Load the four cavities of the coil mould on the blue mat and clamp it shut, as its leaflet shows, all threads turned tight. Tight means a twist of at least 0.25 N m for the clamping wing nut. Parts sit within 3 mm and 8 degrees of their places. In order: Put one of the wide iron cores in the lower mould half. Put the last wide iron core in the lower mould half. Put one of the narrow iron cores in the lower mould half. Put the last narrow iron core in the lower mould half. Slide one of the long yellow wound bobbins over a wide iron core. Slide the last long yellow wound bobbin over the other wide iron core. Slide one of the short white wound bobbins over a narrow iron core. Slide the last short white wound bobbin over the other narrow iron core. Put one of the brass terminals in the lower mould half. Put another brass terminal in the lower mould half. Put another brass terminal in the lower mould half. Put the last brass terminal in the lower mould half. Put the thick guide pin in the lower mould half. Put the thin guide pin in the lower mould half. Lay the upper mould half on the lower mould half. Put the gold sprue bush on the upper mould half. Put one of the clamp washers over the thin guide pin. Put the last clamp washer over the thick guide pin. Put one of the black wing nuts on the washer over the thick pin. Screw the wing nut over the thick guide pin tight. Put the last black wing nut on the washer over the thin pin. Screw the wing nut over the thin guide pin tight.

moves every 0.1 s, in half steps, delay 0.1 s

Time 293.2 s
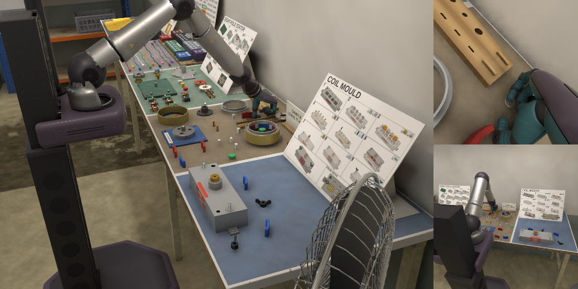C527 R539675649500600500586500552017t517524606i517568607m506544574r490540566l479539559e467556603

R501488504
R506476504i498504503
R518466509
R523460511i500499499
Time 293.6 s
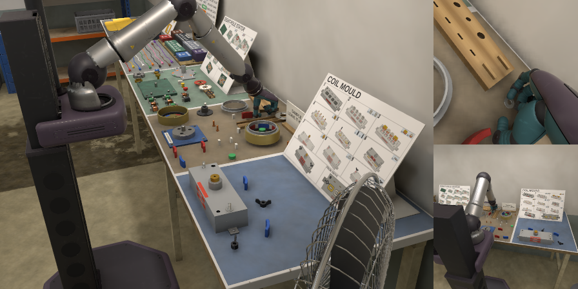C527 R540672650500600500584500555019t517524606i516572610m506544574r490540566l479539559e468555600

R525464510i500498498
R517474507i500497498
Ri500498499
hold
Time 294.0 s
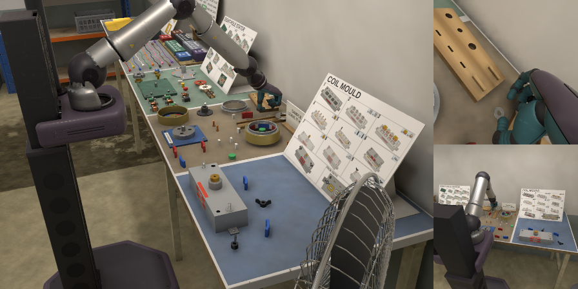C527 R544668652500600500584500555018t517524606i517570608m506544574r490540566l479539559e468555601

hold
hold
R502506493500502500500
R502514489500504500500
R502528489
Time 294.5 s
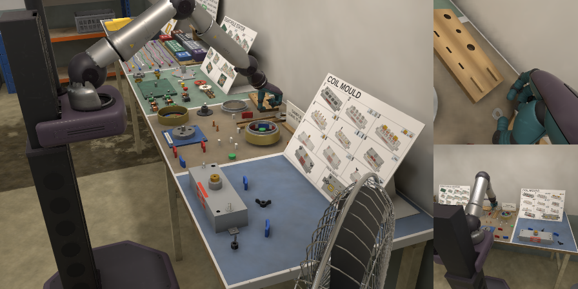C527 R544669651500600500584500554017t517524606i517569608m506544574r490540566l479539559e468555601

R501536491500504500500
R501538496
R499530496
R497518499
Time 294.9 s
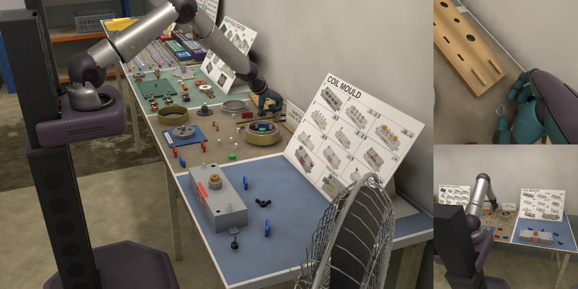C527 R545674650500600500585500553017t517524606i517569608m506544574r490540566l479539559e469558602

hold
hold
hold
Rt501504500i501495500
hold
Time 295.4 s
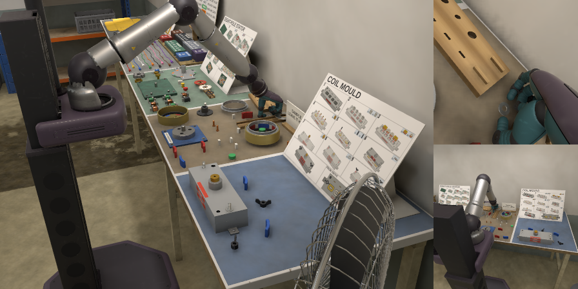C527 R544675650500600500585500553016t517525606i517568607m506544574r490540566l479539559e470559602

Ri501495500
Rt500503500i500496500
Ri500496500
Rt500502500i500496501
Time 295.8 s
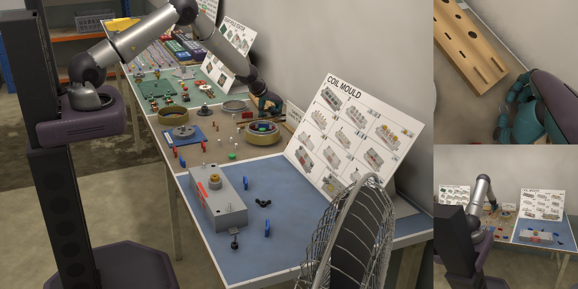C527 R544675650500600500585500553009t517529606i518562607m506544574r490540566l479539559e470559602

Rt500503500i500496501
Rt500501500i500500501
R499502496t500502499i500498499m500500499r500500499l500500499
Rt501503498i501497498m500500497r500500497l500500497
Rt500503498
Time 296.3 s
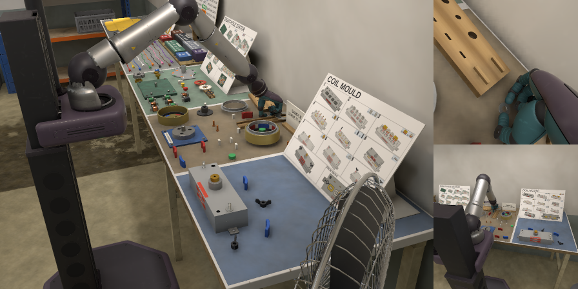C527 R544675650500600500585500553007t518530607i518561608m506544573r490540565l479539558e470559602

Rt500504498i501495498m500500497r500500497
R499500498m500500497r500500497l501500498
Rm500500497l501501498
Rm500500497r500500497l500501498
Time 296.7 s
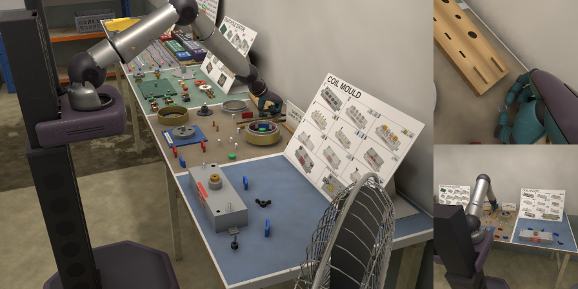C527 R544675650500600500585500553007t518531607i518562608m506544569r490540561l479540555e470559602

Rm500500497l500500498
hold
Rm500500497r500501498l500501498
R499498498
R499494498
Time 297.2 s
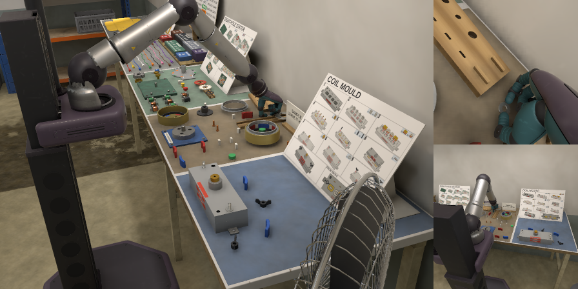C527 R544675650500600500585500553007t518531607i518562608m506544566r490540559l479540553e470559602

R499488498m500501500r499501499
R499476498
R497460499
R497438497t500502499i500496499r500501500
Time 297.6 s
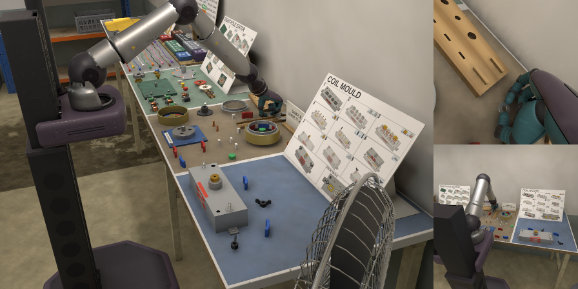C527 R544674650500600500585500553007t517531607i518562608m506545565r490542557l478541552e469558602

R495418493m500499501r500500502l500499501
R490408478m500499502l500499502
R480412456500502500500r500499502
R464434421500504500500m500500502
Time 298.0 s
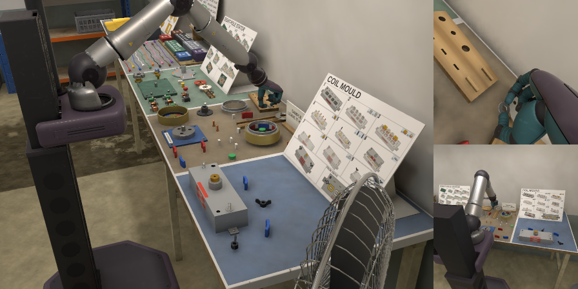C527 R544663649500600500585500553007t517531607i518561608m506544566r490542559l478540553e465551601

R449456391500506500500
R436478365501506502500
R430490353501508502500
R425498346501508502500
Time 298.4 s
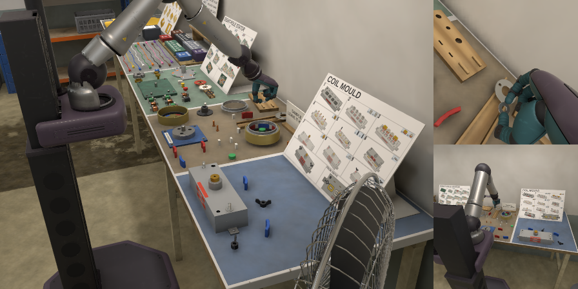C527 R535654632500600500587500550007t517531607i518561608m506544568r490541560l478540554e459536584

R423500347500508500500i501496498
R425500344500508500500l501500500
R425498344500508500500t500503498i501495497m500500499r500501499
R425498344m500500498l501501499
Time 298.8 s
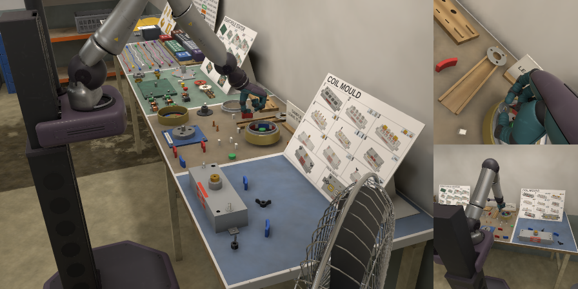C527 R523654607500600500589499546007t517531607i518561608m506544568r490541560l478540554e454530563

R425498346501506502500r500501498
R425500346501508502500m500501498l500501499
R425500346500510500500l500500499
R425500344500508500500
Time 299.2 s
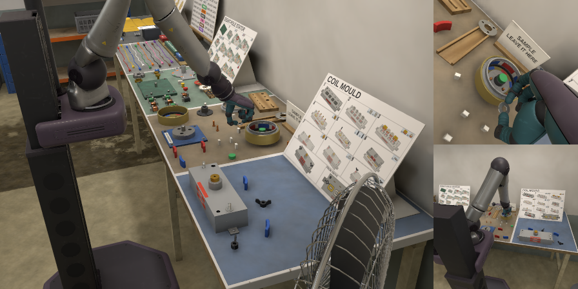C527 R511654582500600500591500542007t517531607i518561608m506545565r490542558l479541553e443529540

R423500345500508500500
R425500344501508502500
R425498344501508502500
R427498350500508500500t500502498i501496498m500499501r500500501l500500501
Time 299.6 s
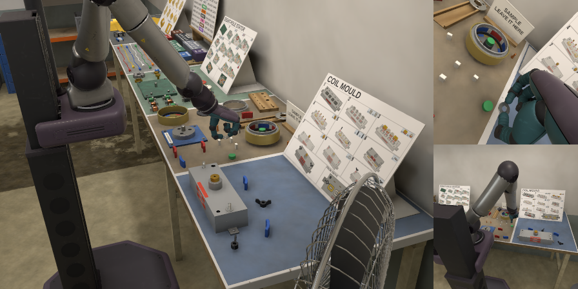C527 R500654560500600500592500538008t517531607i518561608m506545565r490542558l478541552e430530524

R430500359500508500500m500499502
R443502384r500499502l501499502
R456506411498506501500t500502499m500500502
R473510446
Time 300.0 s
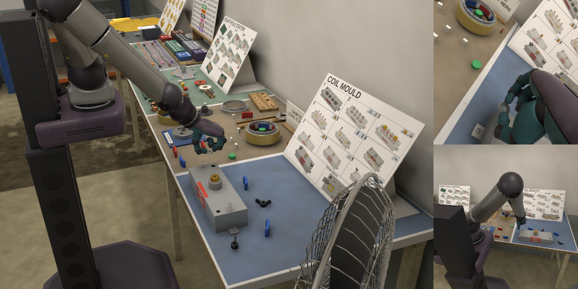C527 R488654537500600501594500534007t518531607i518561608m506544566r490542559l478541553e407536508

R486512473
R495510491
hold
hold
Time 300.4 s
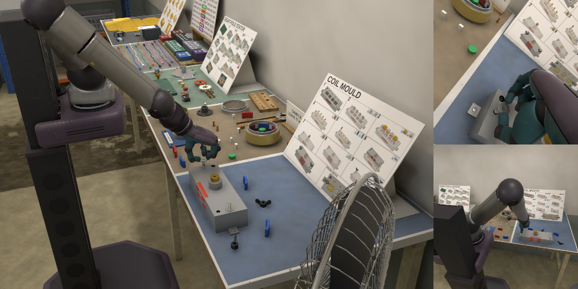C527 R485655530500600500594500533007t518531607i518561608m506544568r490541560l479540554e402539505

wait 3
R499500503
R499500504
hold
hold
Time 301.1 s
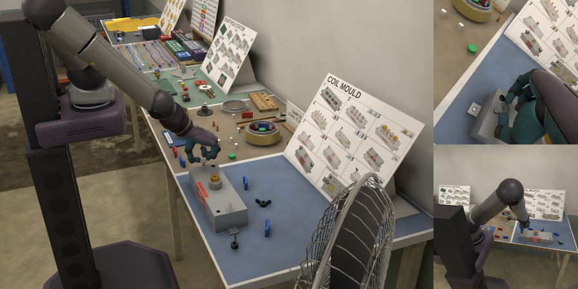C527 R485656530500600500594500533007t518531607i518561608m506544568r490541560l479540554e402539505

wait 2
R501500502
hold
R501502502
R500502500499500498500
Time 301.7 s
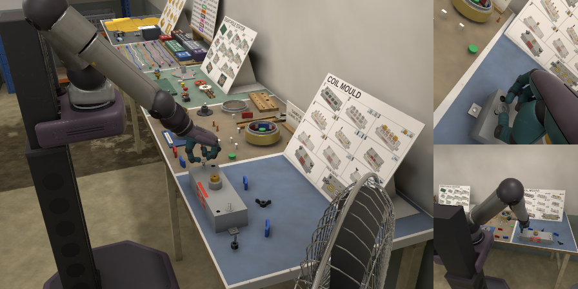C527 R485656530500600500594500533007t518531607i518561608m506544568r490541560l479540554e403539505

R500504500
R500506500
hold
R499504503
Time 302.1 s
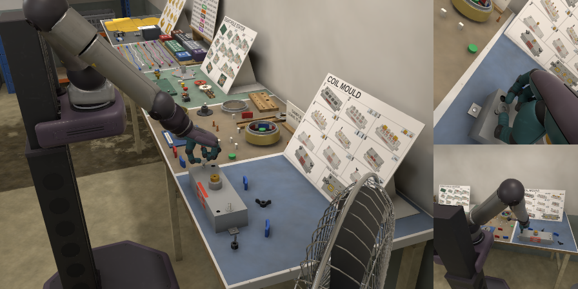C527 R485657530501600500594500533007t518531607i518561608m506544568r490541560l479540554e403539504

hold
R497502503
R498502501
R497502499
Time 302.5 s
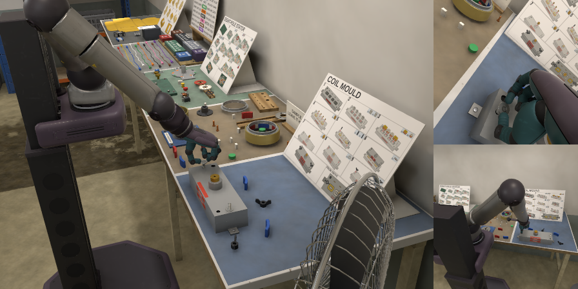C527 R485657530501600500594500533007t518530607i518561608m506544568r490541560l479540554e403539504

R499504498
R500506500
R501508502
R501512502
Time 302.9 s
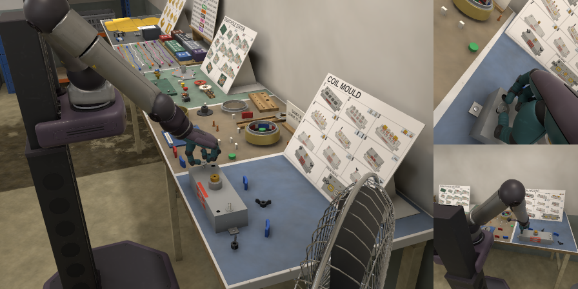C527 R485658530501600500594500533007t518530607i518561608m506544568r490541560l479540554e404540504

R501514502
R500514500
R498514501
R498514501
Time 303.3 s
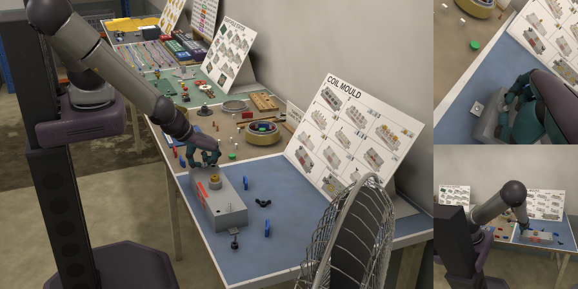C527 R485660530501600500594500533007t518530607i518561608m506544568r490541560l479540554e405541503

R499512503
R501510502
R498500501
hold
hold
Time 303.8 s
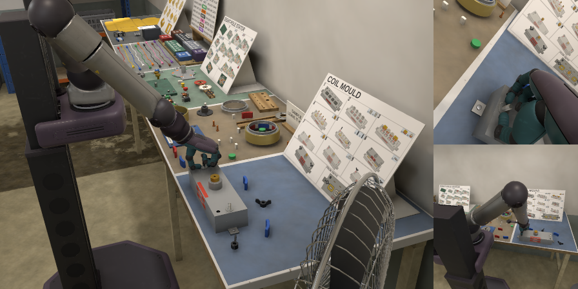C527 R485662530501600499594500533007t518531607i518561608m506544568r490541560l479540554e406542502

Rm500500499
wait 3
R501500502t500501499i500499499
Rt500499500i500501500
Rt500497500i500503500
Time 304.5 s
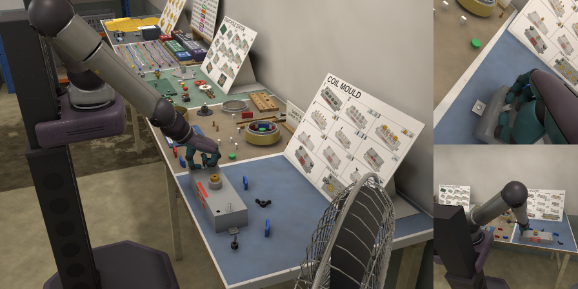C527 R485662530501600500594500533007t518531607i518562608m507544567r490541560l479540554e406542502

R500498500t500494501i500505500
Rt499492501i499508500m500500503r500500502l500500502
Rt499492501i499507500m500499505r500499504l500499502
Rt499495500i499504500m500500506r500499505l500498503
